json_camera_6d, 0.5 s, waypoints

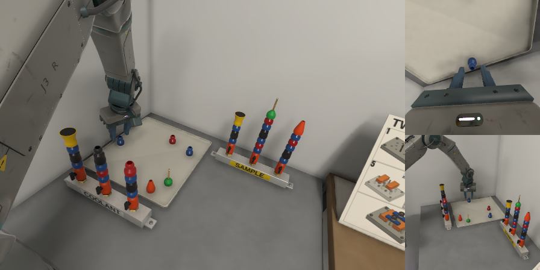R -278 -5 722, -31 64 70, -68 37 -64, 38. Base. Camera 1335, 14 -79 -60
{"arm": {"position": [-0.278, -0.005, 0.722], "rotation": [0.664, 0.677, -0.316, -0.678, 0.368, -0.636], "gripper": 0.038}, "base": [0.000, 0.000, 0.000]}

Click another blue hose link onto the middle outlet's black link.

{"arm": {"position": [-0.283, 0.017, 0.739], "rotation": [0.664, 0.678, -0.316, -0.678, 0.369, -0.635], "gripper": 0.038}, "base": [0.000, 0.000, 0.000]}
